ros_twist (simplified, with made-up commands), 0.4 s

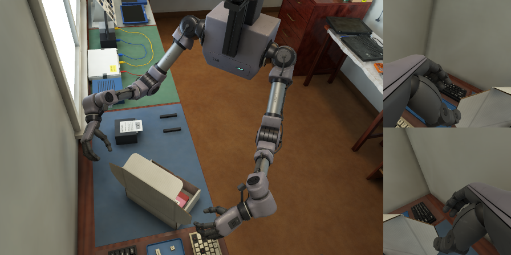R 686 -265 1012, 18 78 -60, 98 -14 12, 50, tips 15 14 124, 23 79 125, 5 79 126, -14 79 122, -35 80 109. L 728 213 1012, 5 -79 -61, -99 3 -12, 50, tips 15 -14 124, 23 -79 125, 5 -79 125, -14 -80 121, -35 -80 109. Base. Camera 1163 325 1989, -61 -27 -75, -48 88 7

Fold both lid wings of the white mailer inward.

right_twist: {linear: {x: 0.004, y: -0.009, z: -0.012}, angular: {x: 0.00, y: 0.07, z: -0.03}}
right_gripper: {position: 0.050}
right_thumb: {thumb_x: 0.000, thumb_y: 0.000, thumb_z: 0.000}
right_index: {index_x: 0.000, index_y: 0.000, index_z: 0.000}
right_middle: {middle_x: 0.000, middle_y: 0.000, middle_z: 0.000}
right_ring: {ring_x: 0.000, ring_y: 0.000, ring_z: 0.000}
right_little: {little_x: 0.000, little_y: 0.000, little_z: 0.000}
left_twist: {linear: {x: 0.007, y: 0.007, z: -0.011}, angular: {x: 0.02, y: 0.06, z: 0.02}}
left_gripper: {position: 0.050}
left_thumb: {thumb_x: 0.000, thumb_y: 0.000, thumb_z: 0.000}
left_index: {index_x: 0.000, index_y: 0.000, index_z: 0.000}
left_middle: {middle_x: 0.000, middle_y: 0.000, middle_z: 0.000}
left_ring: {ring_x: 0.000, ring_y: 0.000, ring_z: 0.000}
left_little: {little_x: 0.000, little_y: 0.000, little_z: 0.000}
cmd_vel: {linear: {x: 0.000, y: 0.000}, angular: {z: 0.000}}
